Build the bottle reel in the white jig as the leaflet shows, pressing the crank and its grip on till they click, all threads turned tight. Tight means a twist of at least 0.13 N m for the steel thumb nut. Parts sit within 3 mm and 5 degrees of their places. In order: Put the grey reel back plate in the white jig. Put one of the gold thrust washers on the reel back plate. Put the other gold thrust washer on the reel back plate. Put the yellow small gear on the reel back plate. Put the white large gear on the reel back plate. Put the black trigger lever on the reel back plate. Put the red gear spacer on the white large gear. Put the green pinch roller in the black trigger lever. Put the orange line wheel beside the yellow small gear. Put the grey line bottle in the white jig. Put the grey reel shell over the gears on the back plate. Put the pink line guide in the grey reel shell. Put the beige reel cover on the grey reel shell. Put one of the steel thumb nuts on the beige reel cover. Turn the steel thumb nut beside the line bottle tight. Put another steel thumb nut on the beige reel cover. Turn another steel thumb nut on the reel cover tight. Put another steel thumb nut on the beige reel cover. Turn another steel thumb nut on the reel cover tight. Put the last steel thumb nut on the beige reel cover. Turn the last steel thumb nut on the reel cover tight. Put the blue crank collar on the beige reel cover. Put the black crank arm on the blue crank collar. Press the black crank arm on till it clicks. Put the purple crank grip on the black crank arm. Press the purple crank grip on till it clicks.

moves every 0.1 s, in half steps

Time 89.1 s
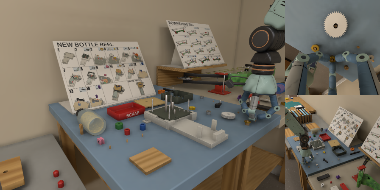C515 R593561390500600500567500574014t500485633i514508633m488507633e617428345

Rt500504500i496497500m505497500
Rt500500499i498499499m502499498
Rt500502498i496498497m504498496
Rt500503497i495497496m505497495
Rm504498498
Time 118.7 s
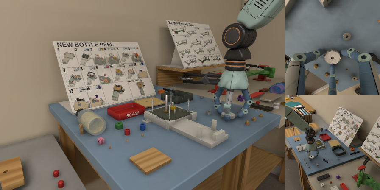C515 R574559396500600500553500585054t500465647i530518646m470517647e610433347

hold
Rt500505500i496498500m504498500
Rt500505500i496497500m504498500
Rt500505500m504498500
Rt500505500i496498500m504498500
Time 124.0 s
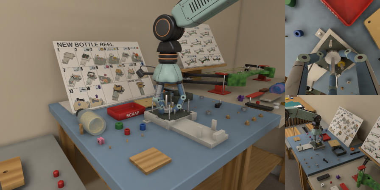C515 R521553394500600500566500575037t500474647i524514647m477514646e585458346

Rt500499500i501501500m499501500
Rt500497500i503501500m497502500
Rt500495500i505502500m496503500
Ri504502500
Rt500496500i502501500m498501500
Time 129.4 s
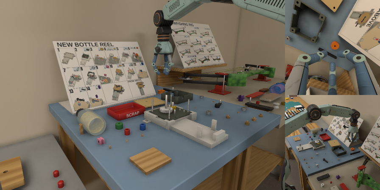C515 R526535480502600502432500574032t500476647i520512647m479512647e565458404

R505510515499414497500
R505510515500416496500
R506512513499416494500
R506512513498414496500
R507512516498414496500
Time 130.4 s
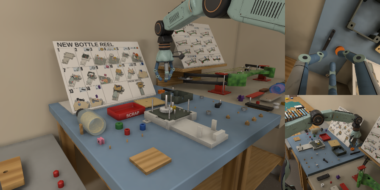C515 R529546487504600503419505442032t500476647i520512647m479512647e565468409

hold
R500500500
hold
hold
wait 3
R507520511502502497500
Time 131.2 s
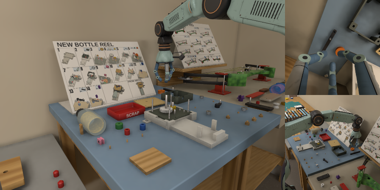C515 R529546488505600504420506441032t500476647i521512647m479512647e565469409

R514540523505502496500
R515550528505504496500
R515548526
R509544515501502498500
R505534508
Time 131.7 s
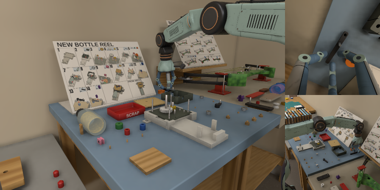C515 R532559494508600506418510443032t500476647i521512647m479512647e565481413

R501518503
R500506500
hold
hold
Rt500505500i496498500m504498500
hold
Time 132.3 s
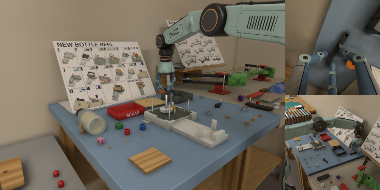C515 R532560494508600506418510443028t500478647i519511646m481511647e565482413

Rt500505500m504498500
Rt500505500i496498500m504498500
Rt500505500m504498500
Rt500505500i497498500m504498500
Rt500500499i496498500m504497500
Rm505497500
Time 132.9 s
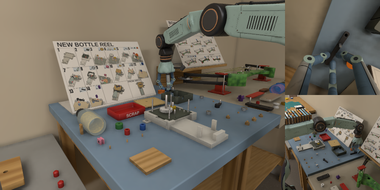C515 R532560494508600506418510443018t500484647i515509647m485509647e565482413

Rt500500499i496497500
Ri496497500m500500499
Rt500501500i496497500
Ri495497500
hold
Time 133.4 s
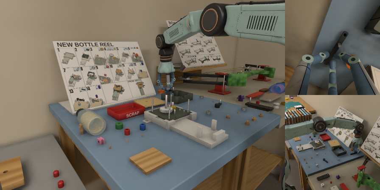C515 R532560494508600506418510443015t500481647i510507647m487508646e565482413

Rt500504498i497498498m502498499
Rt500506497i497497497m504497498
Rt500506498
Rm503498499
Rt500504499
Ri498496499m501498500
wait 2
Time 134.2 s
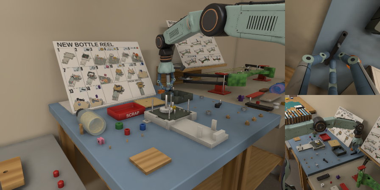C515 R532560494508600506418510443012t500482647i509506646m489507646e565482413

R498480496
R495456490
R489440479
R486440470
R490438468500506500500
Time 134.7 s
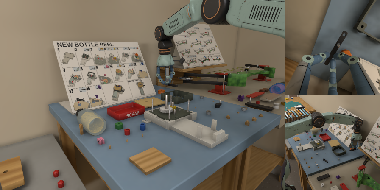C515 R530549490508600506418510443012t500482647i509506646m489507646e565471410

R496442462500514500500
R505464432499532502500
R511486399498552503500
R513496381498560503500
R514500376498562503500
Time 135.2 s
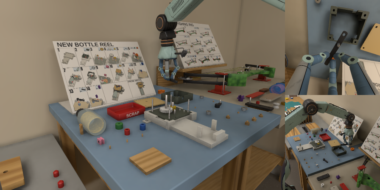C515 R532540468507600504403508475012t500482647i509506646m489507646e567445396

R515502375497564501500i499496498m500497499
R516502376496564500500
R515502375496564500500
R515500375497564501500
R514500376497564501500
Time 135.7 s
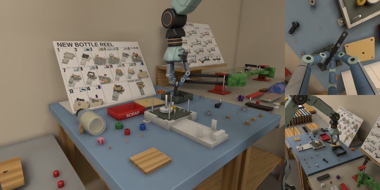C515 R536540434507600499406507535012t500482647i509506646m489507646e572426377

R515502375496564500500
R514504376495562497500
R513510385495558497500
R509528418497544498500
R504544455498524499500
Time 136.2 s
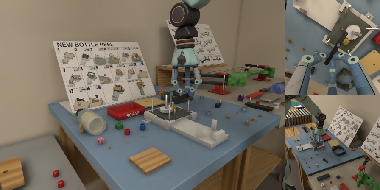C515 R539543403507600494438509578012t500482647i509506646m489507646e577418364

R501532484498510499500
R499512497
hold
hold
hold
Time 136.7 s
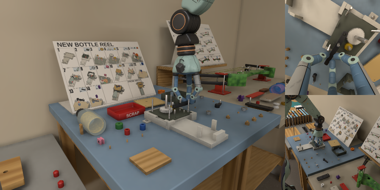C515 R539547401507600493442510581012t500482647i509506646m489507646e575419365

hold
hold
R499506502490498494500
R496512502482496487500
R496518502486498489500
R497520501
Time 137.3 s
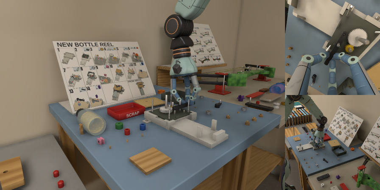C515 R539550401514598484441521578012t500482647i509506646m489507646e571423370

hold
hold
R500500500
hold
R500502500
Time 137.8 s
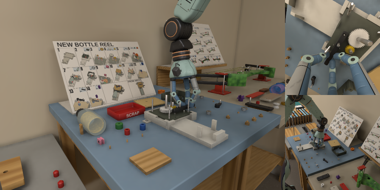C515 R539551401514598484441521578012t500482647i509506646m489507646e570423370

R500506500
R500510500
R500508500
R500504500
hold
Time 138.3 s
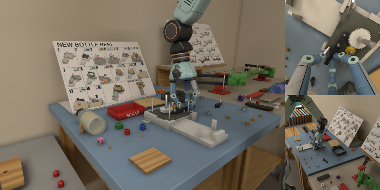C515 R539553401514598484441521578012t500482647i509506646m489507646e569424371

hold
Ri499497499
Rt500501500i500499500m500499500
Rt500499500i501501500m499501500
Rt500497500i503502500m497502500
Rt500495500i505503500m495503500
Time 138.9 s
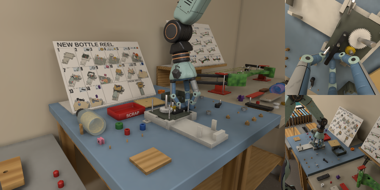C515 R539553401514598484441521578016t500480647i510507646m487508646e569424371

hold
Rt500499499
Ri503501501m499500500
Rt500501500i503501501
Ri503501501
Ri504501501
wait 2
R500474500i509504501m498501500
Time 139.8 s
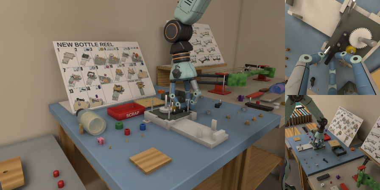C515 R539553401514598484441521578022t500478647i513508645m484509646e569424371

R498446499i510504502m498501501
R494434494t500500499i505502501
R487432490502500501500i500500501
R472440478503498502500i498499499m499501500
R452450463503498502500i498499500
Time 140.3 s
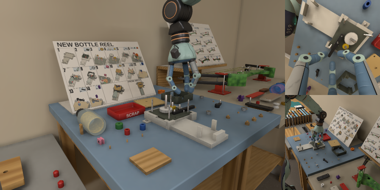C515 R536536398513598486441519578028t500478646i520511647m482510647e576417362

R429468448506500506500
R412486438506500509500
R404496431506498509500
R400500426509498508500
R400502426508500510500
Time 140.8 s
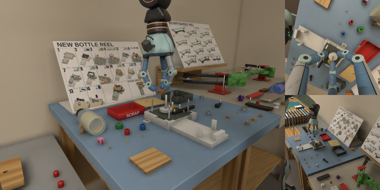C515 R512532381507600494439509579028t500478646i519511647m481511646e570417355

R402506430508500510500
R413528436506498509500
R429552448505498508500
R455562470503500507500
R481560488
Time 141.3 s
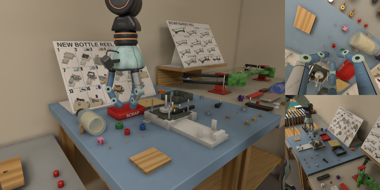C515 R491541367501600500438501579028t500478646i519511647m481511646e557423352

R495538497
hold
hold
hold
hold
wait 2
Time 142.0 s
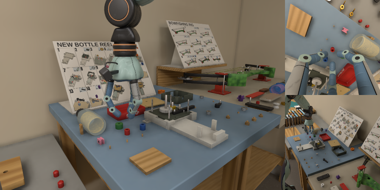C515 R490546366500600500438500579028t500478646i519511647m481511646e554425352

R502520501
R502540504
R500550504
R501548503
R502540501
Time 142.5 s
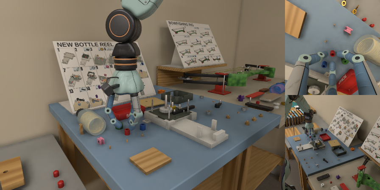C515 R491556367500600499438500579028t500478646i519511647m481511646e549430354

R500528500
R500516500
hold
hold
Rt500505500i495497499m504498500
hold
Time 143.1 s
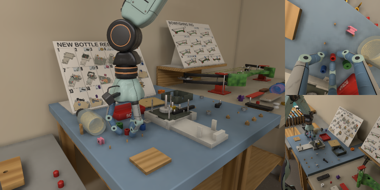C515 R491560367500600500438500579026t500479646i518510647m482511646e547431355

Ri495497500m504498500
Rt500505500i496498500m504497500
Rt500505500i496498500m504497500
Ri495498500m504497500
Rt500505500i495498500m504498500
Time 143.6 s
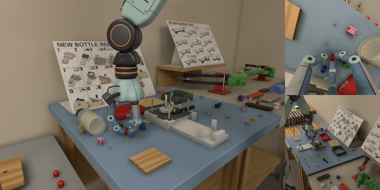C515 R491559367500600500438500579013t500486647i512507647m487508647e547431355

Rt500502499i497498498m503498498
Rt500503498i496497497m505498497
hold
Ri496498498m504498498
hold
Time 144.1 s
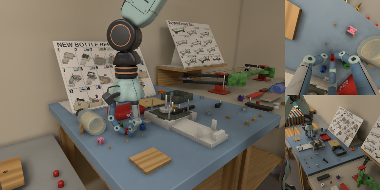C515 R491559367500600500438500579012t500486646i512506647m488507646e547431355

hold
R502472501
R507444507
R530434528
R554434550
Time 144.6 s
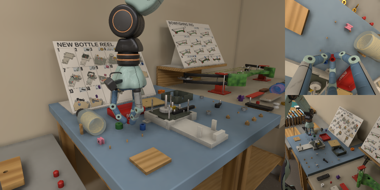C515 R493550370500600500438500579012t500486646i512506647m487507646e554426354

R572438566
R583442575501500498500
R587444580
R581452574
R563480558
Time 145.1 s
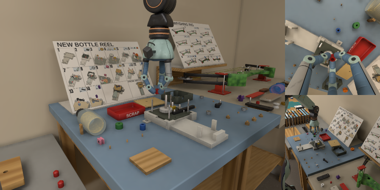C515 R515534389499600499438500579012t500486646i512506647m487507646e574416356

R539508539
R519514519
hold
R500502500i496499498m503497498
hold
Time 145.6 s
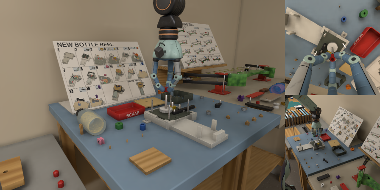C515 R521535394500600500438500579012t500486646i512506647m487507646e575416357

hold
hold
hold
hold
R498508499
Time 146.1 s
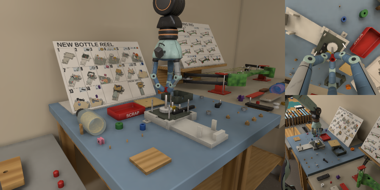C515 R520536394500600500438500579012t500486646i511507646m487507646e575416357

R499514497
R499518497
R500518500
hold
R500502500
